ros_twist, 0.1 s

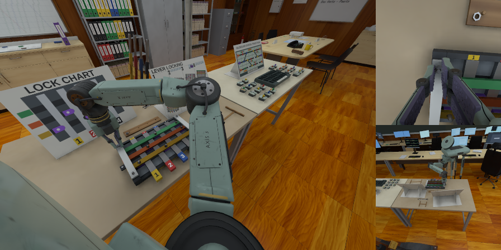R 405 478 69, 0 0 -100, 94 -33 0, 11. Base. Camera 230 37 513, 65 32 -68, 44 -90 0

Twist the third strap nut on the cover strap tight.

twist: {linear: {x: 0.000, y: 0.000, z: 0.000}, angular: {x: 0.00, y: 0.00, z: -2.22}}
gripper: {position: 0.000}
cmd_vel: {linear: {x: 0.000, y: 0.000}, angular: {z: 0.00}}
